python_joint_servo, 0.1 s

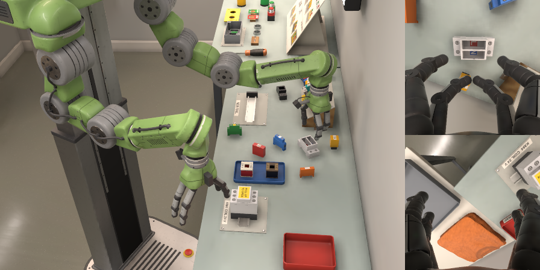R joints 1 -21 89 47 114 155 43, 488 -206 192, 0 0 -100, 35 94 0, 126, tips 18 -74 147, 18 74 147, -18 74 147, -18 -74 147. L joints 18 24 29 53 49 -134 -8, 587 360 95, -1 0 -100, -77 64 1, 72, tips 18 44 147, 18 -44 147, -18 -9 147, -18 9 147. Torso joints 795. Base. Camera 1037 -947 1142, -46 64 -62, 84 53 -7
right.servo_j([0.023, -0.362, 1.560, 0.821, 1.986, 2.708, 0.745])
right.gripper.move(0.126)
right.move_thumb(0.018, -0.074, 0.147)
right.move_index(0.018, 0.074, 0.147)
right.move_middle(-0.018, 0.074, 0.147)
right.move_ring(-0.018, -0.074, 0.147)
left.servo_j([0.311, 0.414, 0.498, 0.930, 0.857, -2.331, -0.141])
left.gripper.move(0.072)
left.move_thumb(0.018, 0.044, 0.147)
left.move_index(0.018, -0.044, 0.147)
left.move_middle(-0.018, -0.009, 0.147)
left.move_ring(-0.018, 0.009, 0.147)
torso.move(0.795)
base.move(0.000, 0.000, 0.000)

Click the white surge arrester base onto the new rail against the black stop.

right.servo_j([0.022, -0.349, 1.550, 0.816, 1.988, 2.705, 0.748])
left.servo_j([0.311, 0.425, 0.488, 0.923, 0.851, -2.321, -0.148])
base.move(-0.001, 0.000, 0.000)
